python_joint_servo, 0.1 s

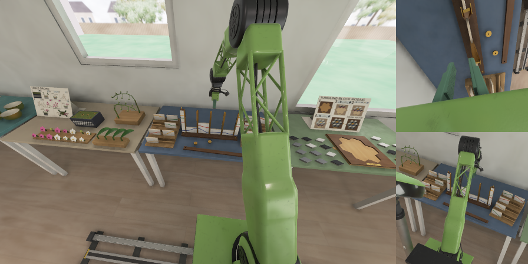R joints -12 39 95 -1 43 -75, 891 176 1024, 6 0 -100, -100 3 -6, 28. Torso joints 663. Base. Camera 21 204 1588, 71 8 -70, 11 -99 0
arm.servo_j([-0.213, 0.682, 1.654, -0.020, 0.744, -1.310])
arm.gripper.move(0.028)
torso.move(0.663)
base.move(0.000, 0.000, 0.000)

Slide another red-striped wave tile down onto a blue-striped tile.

arm.servo_j([-0.146, 0.690, 1.650, -0.015, 0.748, -1.354])
